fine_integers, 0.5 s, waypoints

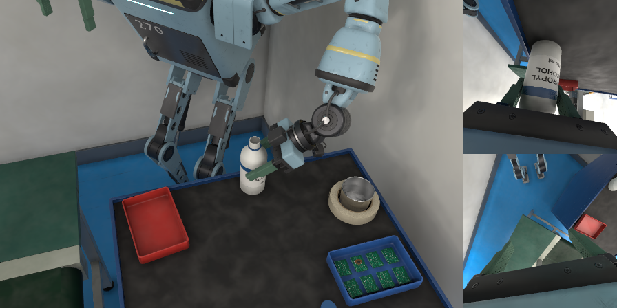R 432 13 1227, 0 0 -100, 0 100 0, 110. L 384 429 951, 42 -66 -62, 85 52 1, 60. Camera 978 713 1699, -59 -33 -74, -49 87 0
43174,1350,122735,11,31416,3,11000,38448,42863,95076,11302,19997,-5277,5951

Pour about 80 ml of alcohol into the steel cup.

43194,1356,122725,11,31419,5,11000,38202,43074,97176,11207,20038,-5234,4618
